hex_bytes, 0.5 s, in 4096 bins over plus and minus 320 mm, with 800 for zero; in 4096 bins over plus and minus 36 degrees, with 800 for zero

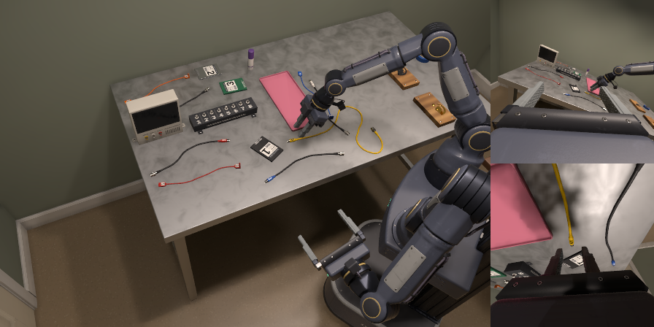R 224 1102 956, -41 91 -12, 28 0 -96, 36. L 218 917 469, -46 7 88, 84 -30 46, 110. Base. Camera 1165, 2 81 59, 100 -3 0

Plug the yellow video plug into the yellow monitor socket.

8207F38FC80880D81BC2B800800800800800800000800800800
